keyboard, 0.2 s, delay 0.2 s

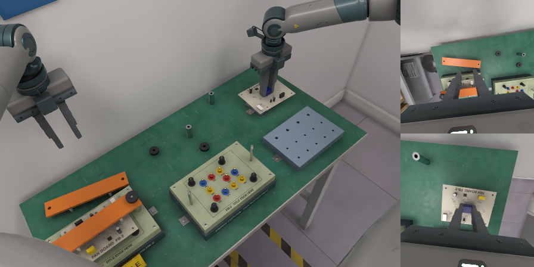R 175 756 803, -1 100 0, 83 0 55, 24. L -361 559 469, 0 100 0, 79 0 61, 35. Base. Camera 819, -6 77 64, 100 7 0

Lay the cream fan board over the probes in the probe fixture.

R> a16 r22 s34 e17 x8
